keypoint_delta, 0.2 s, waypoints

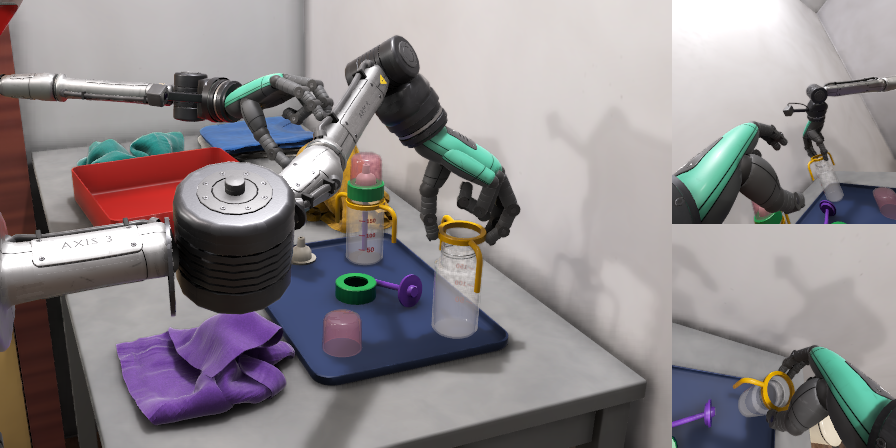R 153 392 943, -1 100 1, 100 1 1, 53, tips 15 12 124, 24 80 125, 6 79 126, -10 43 56, -22 42 51. L -43 326 1109, 60 55 -58, -58 80 15, 73, tips 15 -3 125, 23 -91 125, 7 -91 125, -10 -41 66, -22 -39 60. Base. Camera 530, 0 38 93, 100 -1 0

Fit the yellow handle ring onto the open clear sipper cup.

R500504501515499498486499498t500508500i499495500m500495499r500499500l501499501 L500500500503496499498503500t500500500m500500500r500500500l501500499 B500500500
